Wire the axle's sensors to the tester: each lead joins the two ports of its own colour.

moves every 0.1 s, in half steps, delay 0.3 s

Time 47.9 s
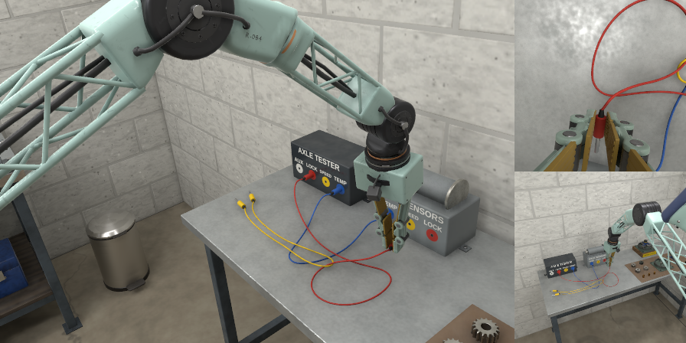C528 R556675474510599513429499570015e467526411

R505506505501502496500
hold
R498498500
hold
hold
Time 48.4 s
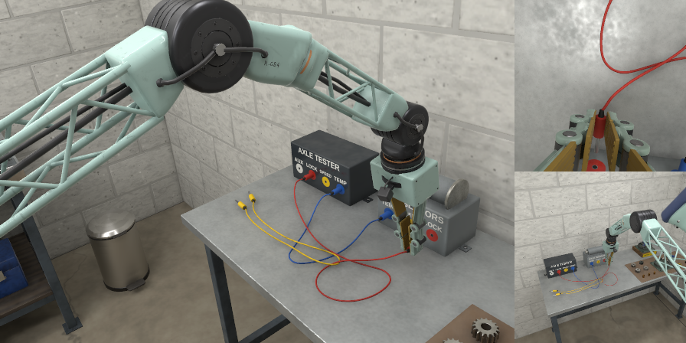C528 R568681477515598509443501582015e470536414

hold
R500500502
hold
hold
hold
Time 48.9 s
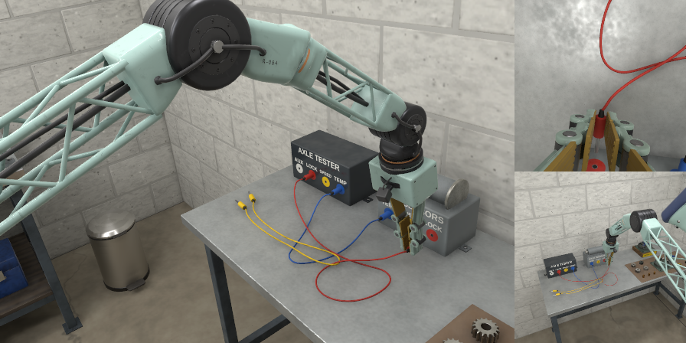C528 R568680477515598510443501582015e470535414

R509502506
R517504513
R521504515500500502500
R519504515
R519500513
R519500513
R520500513
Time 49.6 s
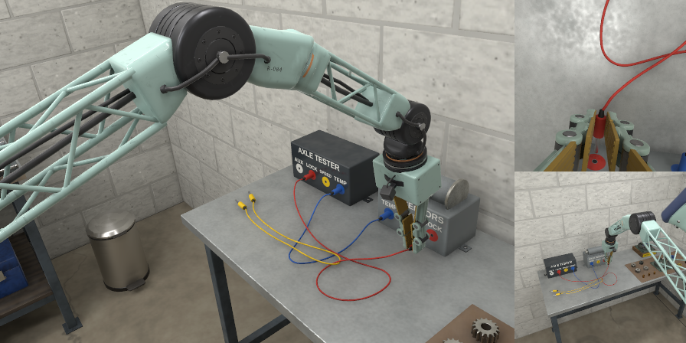C528 R570681479514599509443500582015e472540415

R523500516502500498500
R525500518
R528502519
R530502521
R532500523
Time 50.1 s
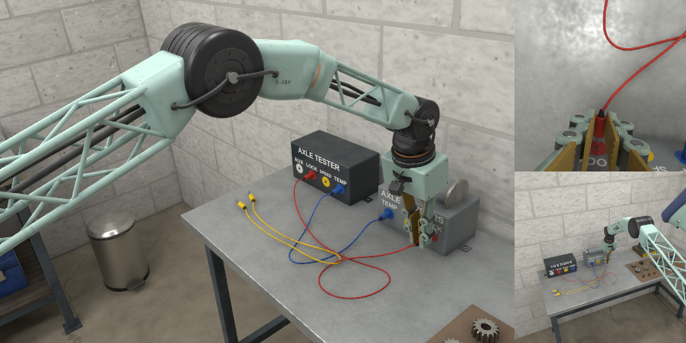C528 R575681483514598510443500582015e474547416

R523500516
hold
R507500505
R500500498
R498498498
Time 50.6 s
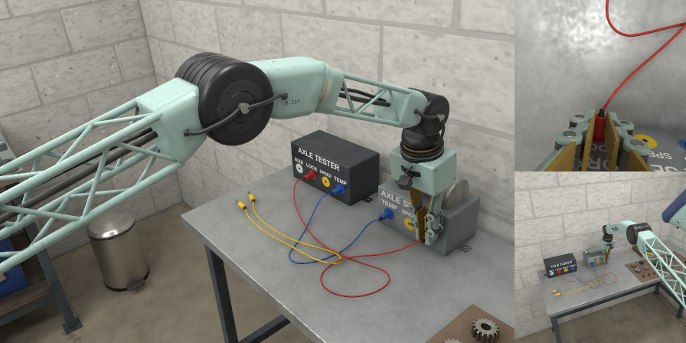C528 R579681486512599508443500582015e476558418

hold
hold
hold
hold
hold
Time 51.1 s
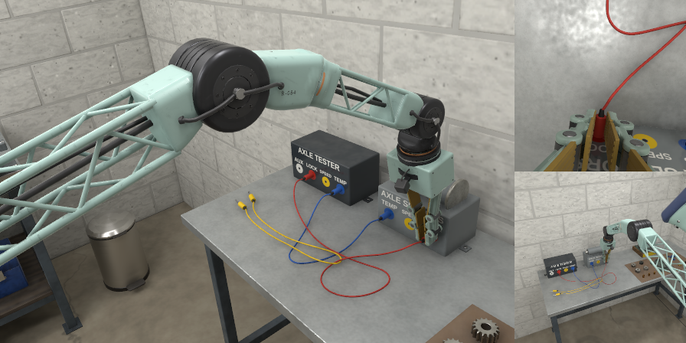C528 R579681485515598510443500582015e475553417

R500498498500500500515
hold
hold
hold
hold
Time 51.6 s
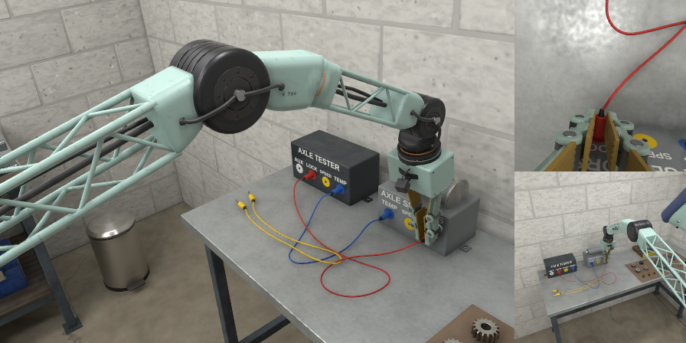C528 R579681485515598510443500582015e475553417

hold
R496490501
R493468497
R479450506500494500500
R455446522500488500500
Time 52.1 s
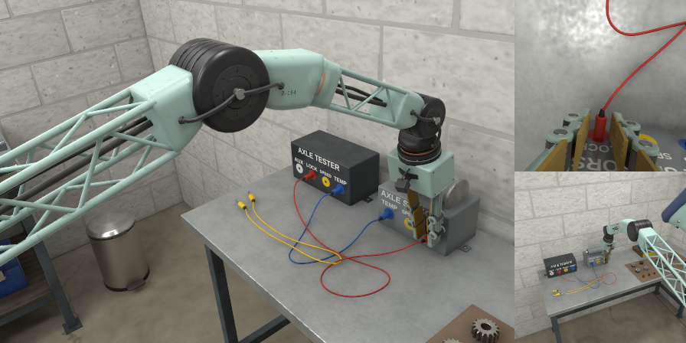C528 R579681485515598511443500582030e475552417

R429462547502480498500
R408484567502472498500
R396500577502466498500
R393508584502464498500
R393504584504464497500
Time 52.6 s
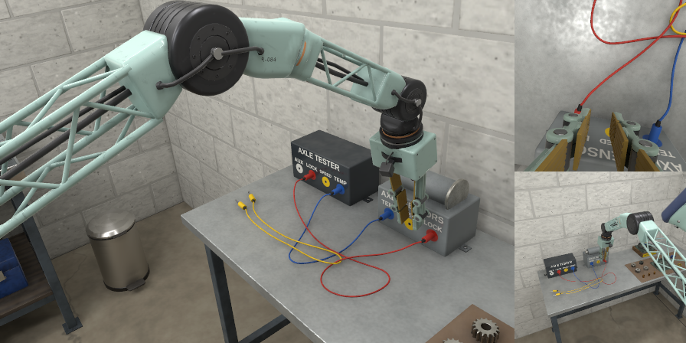C528 R568670491516598514435500576030e469538418

R395504581504466499500
R395504581506466501500
R393504582506464501500
R393506582506464501500
R395504583506464501500
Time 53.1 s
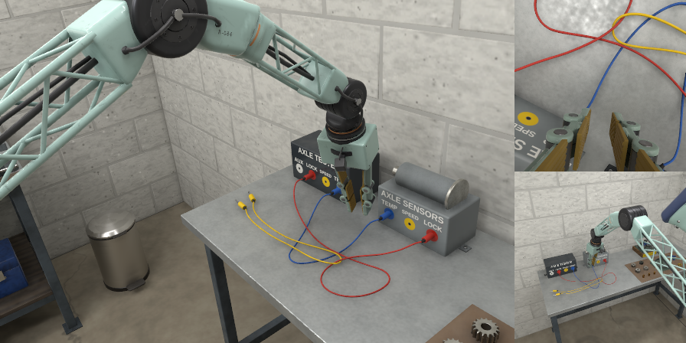C528 R543672511515597520416502554030e455527429

R395506583506464501500
R395506581507464503500
R393506582507464503500
R395506581507464503500
R393506582507466503500
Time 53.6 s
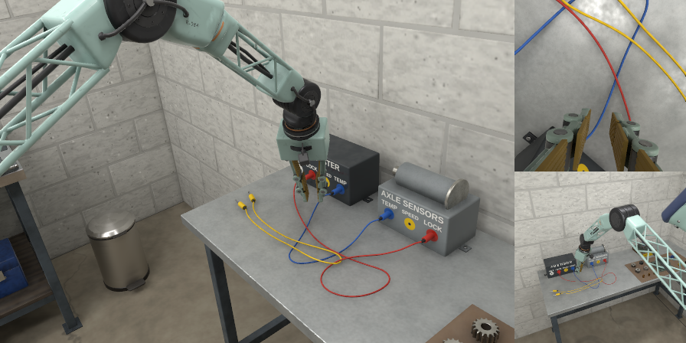C528 R512673534508596528402502522030e442522439

R395506583507466503500
R398504581507466503500
R407504573507468503500
R427504558507474503500
R450502539505482503500
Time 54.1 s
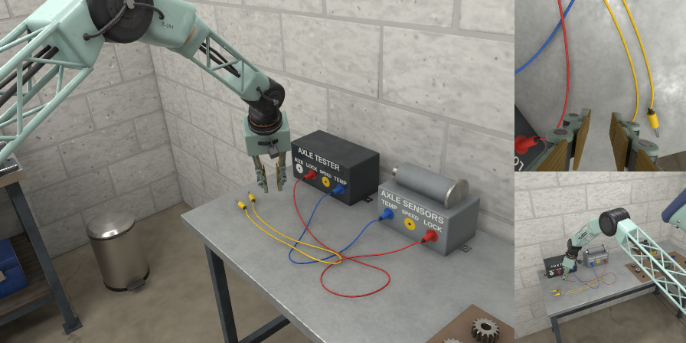C528 R484674555498594533400501491030e431524449

R476502523505490503500
R491500508
hold
R500500500
R500502500500500502500
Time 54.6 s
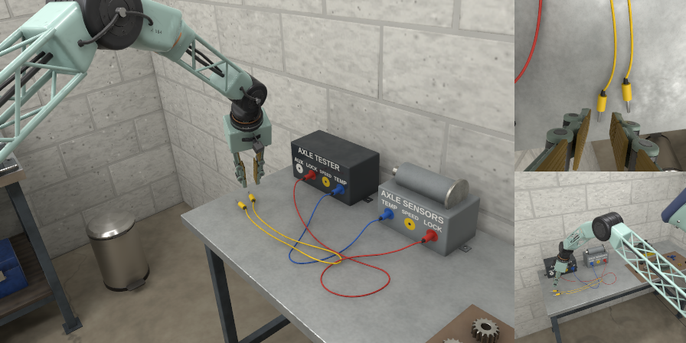C528 R470675566492593535403501474030e424528456

hold
hold
R500520500
R500542500
R500562500500498500500
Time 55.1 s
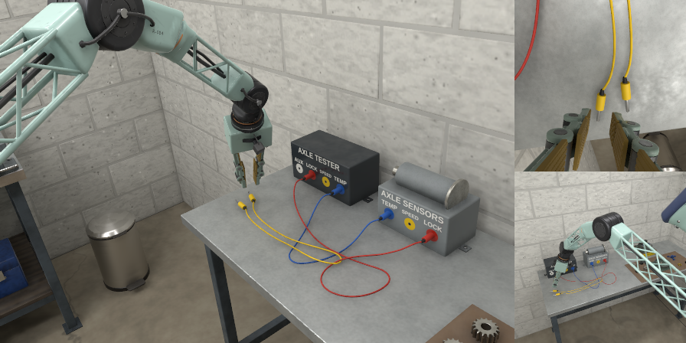C528 R470675566491593535403500474030e425528456

R500562500
R500552500
R500536500
R500518500
R500508500
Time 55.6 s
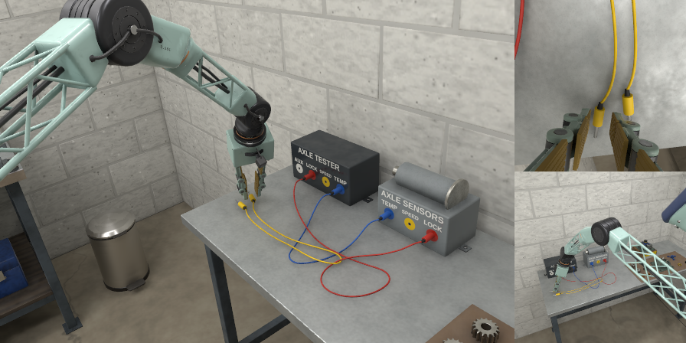C528 R470688566490593535404500473030e427536458

hold
R500502500
hold
R500502500500500500490
R500502500500500500490
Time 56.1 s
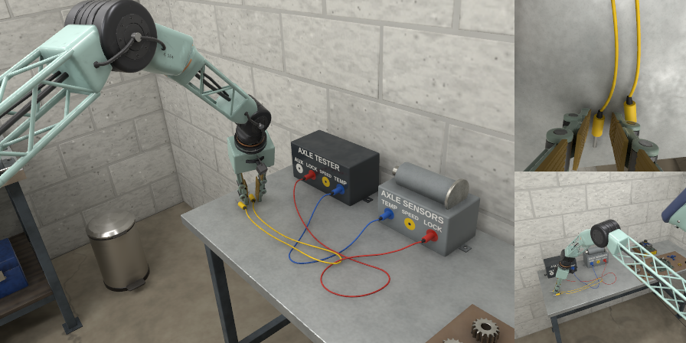C528 R470691566490593535404500473030e427539459

R500502500500500500490
R500500502500500500481
hold
hold
hold
hold
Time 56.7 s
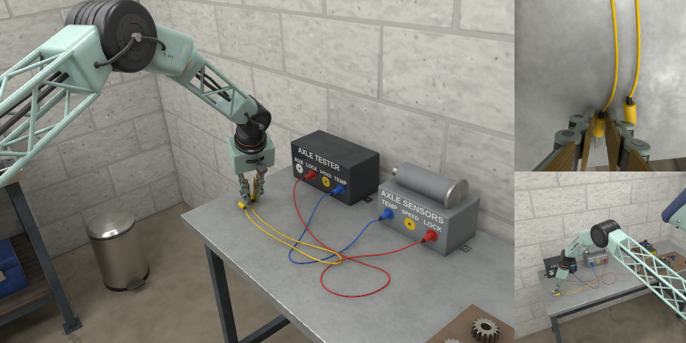C528 R470691566490593535404500473015e427539459

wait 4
R502502498
hold
hold
hold
R500480500
R502454498500502500500
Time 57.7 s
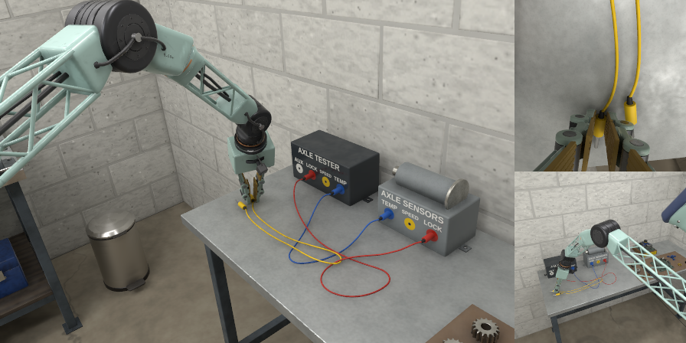C528 R470691566490593535404500473014e427539459

R515420491500514500500
R530412485498528500500
R547436478498546500500
R560472471498558500500
R564500471498560500500
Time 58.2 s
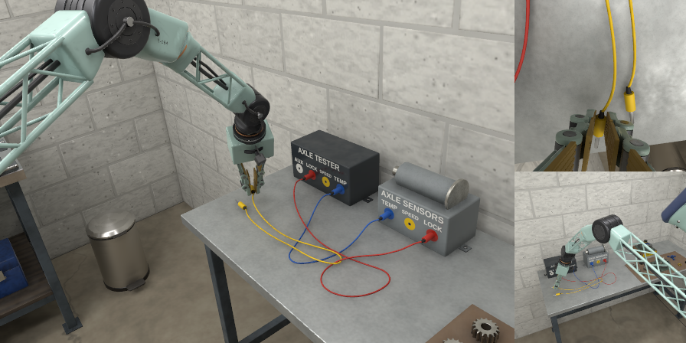C528 R471683566492593537403500477014e426532457

R560502471498558498500
R556504472498554498500
R552506475497552496500
R550506475497550496500
R549506477497550496500
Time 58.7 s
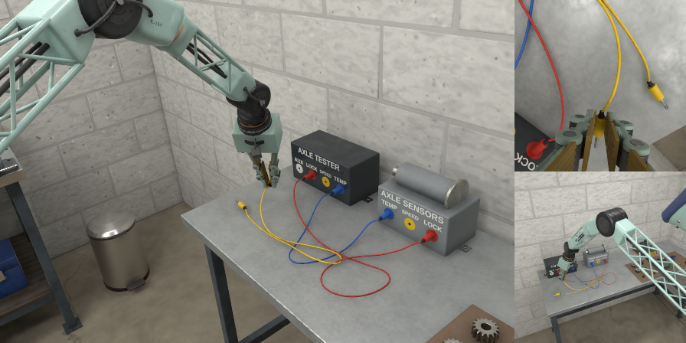C528 R487674558509593536404498529014e426523452

R551508477498550498500
R559518488500548498500
R567530502500544498500
R559534514497534496500
R542528517499520496500
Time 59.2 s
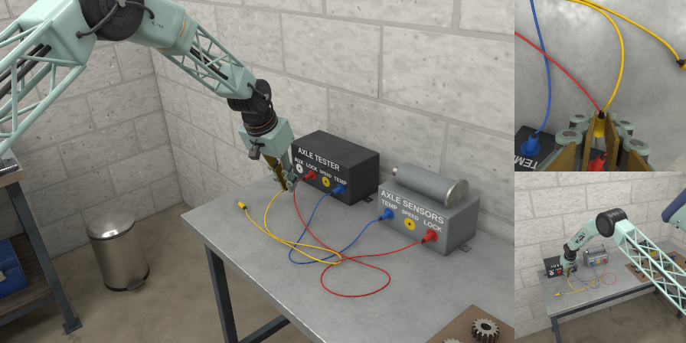C528 R500675552523593527426499567014e427523452

R520514513
R507506505501502496500
hold
hold
R509500506
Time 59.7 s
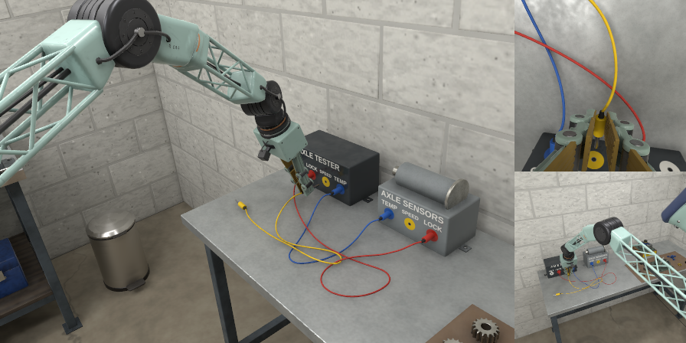C528 R511681555529593521441500581014e430536456

R516500511
R521502515
R519502513
R519500513
R519500513
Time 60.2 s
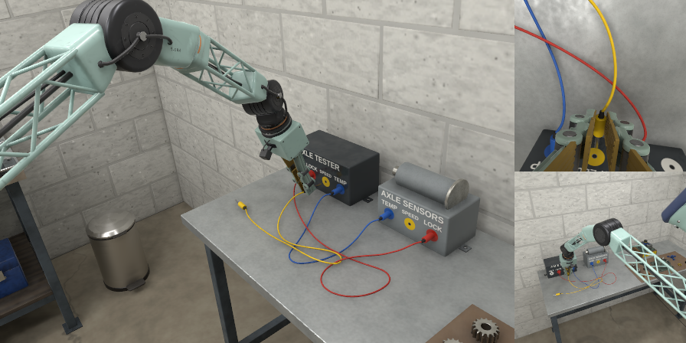C528 R513681556529593521442500581014e430538457

R521502515
R521500517
R525498518
R528500519
R530500521504500497500
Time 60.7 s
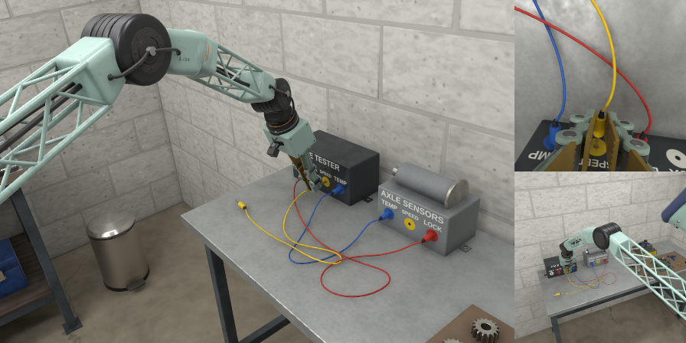C528 R518681560529593521442500581015e433545458

R530500521
R525500518
R514500510
R505500503
R496500499
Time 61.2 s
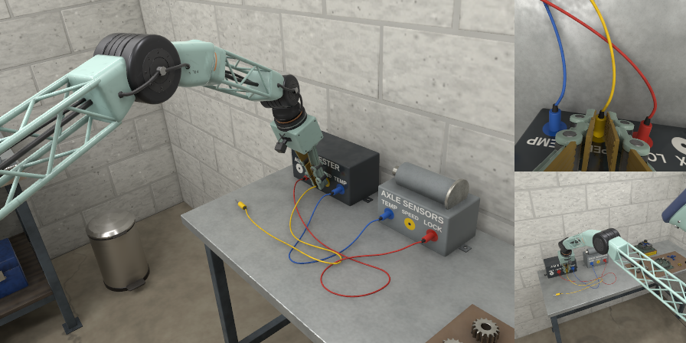C528 R523681563528594520442500581015e435554459

R495498497
R495498497
hold
hold
R497500496498502500515
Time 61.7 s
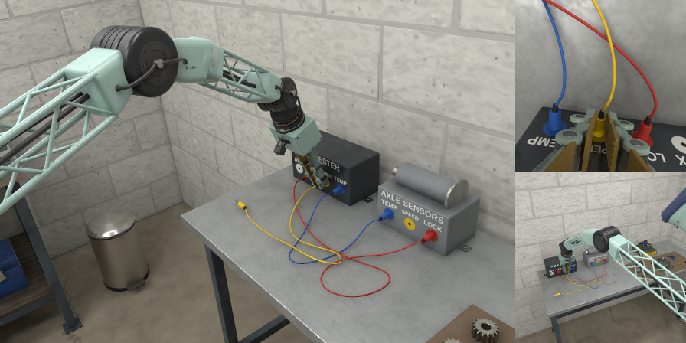C528 R523681563530593522441500581014e435550459

hold
hold
hold
hold
hold
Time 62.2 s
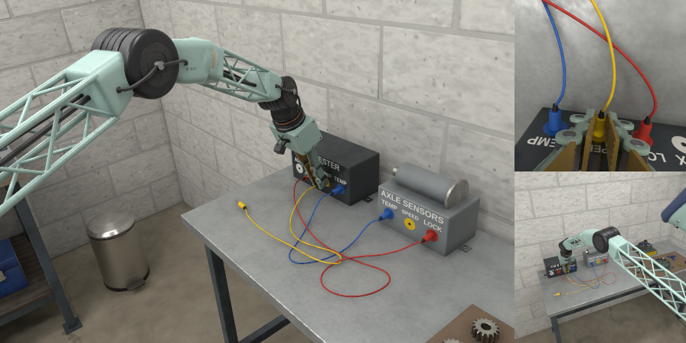C528 R522681563530593521442500582019e435551459

R500498500
R493482495
R484462491500496500500
R465448488500484500500
R449452487500472500500
R435474489498460502500
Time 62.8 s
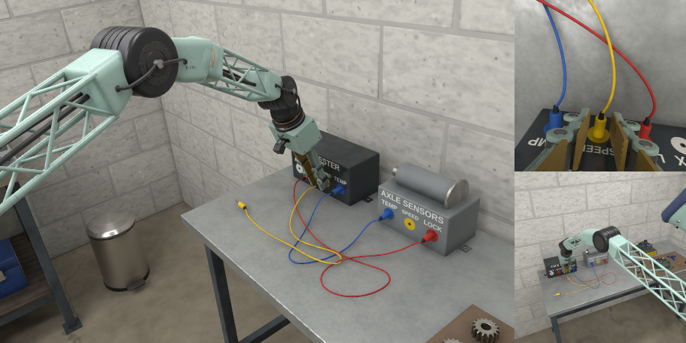C528 R522680563530593521442500582030e434550459

R432492494498450502500
R433506498498446502500
R430508496498446502500
R430504496499446504500
R430506496499446504500
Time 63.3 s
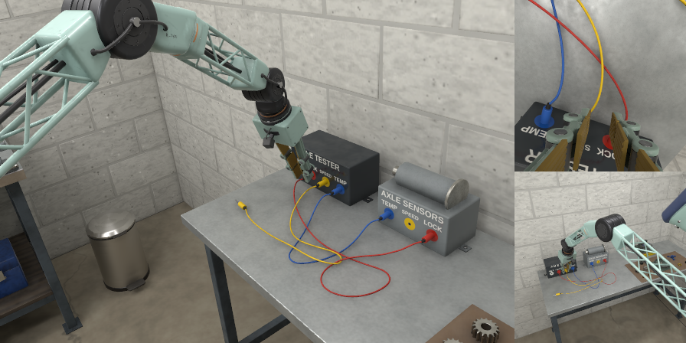C528 R508671560524593529422501563030e430531454

R431508498499444504500
R426506497499442504500
R422508497499440504500
R416508496499436504500
R414510497499434504500
